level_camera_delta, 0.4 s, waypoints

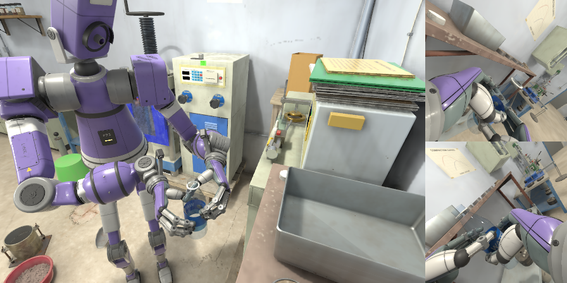R -50 428 374, 94 22 -27, -28 0 -96, 49, tips 16 13 124, 21 76 125, 4 76 125, -13 77 121. L -43 393 374, -65 34 -68, -72 0 69, 48, tips 15 -12 124, 21 -74 126, 4 -75 125, -13 -75 121. Camera 442, 0 49 87, 100 1 0

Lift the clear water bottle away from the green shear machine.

R500500500500500500485t502528494i499480496m500491498r501495499 L500500500500500500487t499500500i499500500m500499500r500499500
